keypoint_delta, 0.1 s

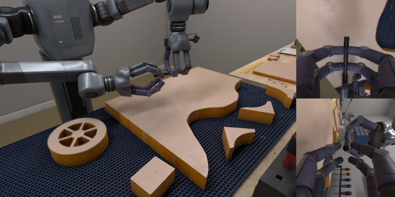R 32 289 698, 96 1 27, 1 -100 0, 22, tips 22 -19 175, 22 22 175, -22 15 176, -22 -16 175. L 107 297 742, 0 100 0, 27 0 -96, 3, tips 22 12 154, 22 -11 155, -22 -11 154, -22 11 154. Camera 456, -2 48 88, 100 3 0

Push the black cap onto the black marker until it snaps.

R476500493500505501500496501t500499500i500499500m500505501r500497500 L500500500499500504501500496t500490494i500518489m500518489r500482488
